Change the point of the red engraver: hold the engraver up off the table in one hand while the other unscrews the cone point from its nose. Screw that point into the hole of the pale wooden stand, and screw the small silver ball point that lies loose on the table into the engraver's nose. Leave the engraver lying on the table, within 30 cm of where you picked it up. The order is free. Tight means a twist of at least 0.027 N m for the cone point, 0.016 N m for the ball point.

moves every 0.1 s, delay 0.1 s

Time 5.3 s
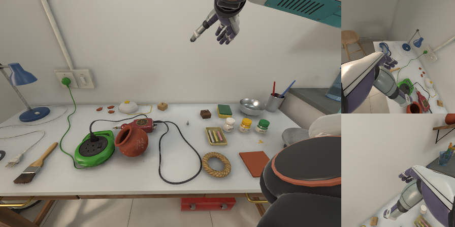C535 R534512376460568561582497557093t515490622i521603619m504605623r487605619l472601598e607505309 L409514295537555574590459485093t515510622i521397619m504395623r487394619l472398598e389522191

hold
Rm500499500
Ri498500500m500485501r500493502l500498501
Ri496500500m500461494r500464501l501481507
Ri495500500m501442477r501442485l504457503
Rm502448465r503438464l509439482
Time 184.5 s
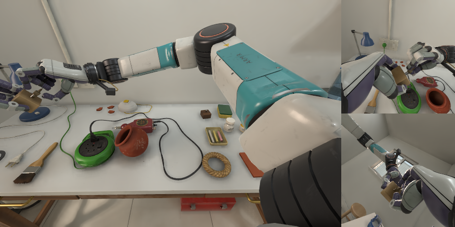C535 R414541328425553460468419451009t518528604i517568605m506536586r491531578l482532570e531516343 L410544324563570534545502411039t515482622i521427623m504428623r488435619l472433608e392512204

R501499500510493505500
hold
R500499499
Re497496500
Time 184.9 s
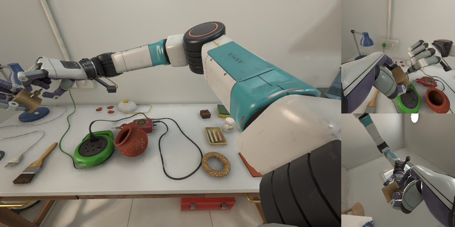C535 R414541328426553460483427434009t518528604i517568605m506536586r491531578l482532570e526516343 L410544325563570533545502411039t515482622i521427623m504428623r488435619l472433608e392512204

R499499499 Lt505462486
hold
R500499499 L501499500
R498500498
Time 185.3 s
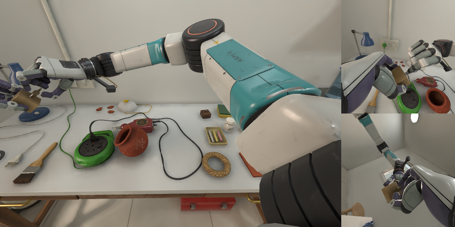C535 R414540327426554460483427434009t518528604i517568605m506536586r491531578l482532570e526514342 L409544324563570534545502411039t515482622i521427623m504428623r488435619l472433608e392512204

R497500498
hold
R500499499
hold
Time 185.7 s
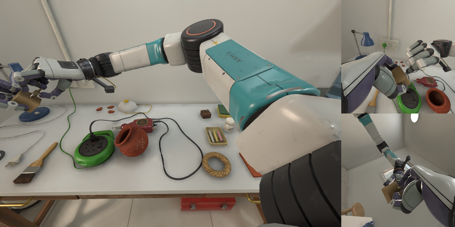C535 R413541327426554460482427434009t518528604i517568605m506536586r491531578l482532570e525515342 L409544324563570534545502411039t515482622i521427623m504428623r488435619l472433608e392512204

hold
Rt500502500i500498500
Rt500505500i501495499
hold
Ri501495499
Ri500495499
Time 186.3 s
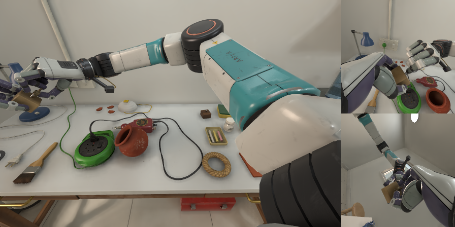C535 R413540327426554460483427434003t518532604i518564605m506536586r491531578l482532570e525514342 L410544324563570534545502411039t515482622i521427623m504428623r488435619l472433608e392512204

Rt500496500
Rt500496500i500496499
Ri501496499
Ri501496499
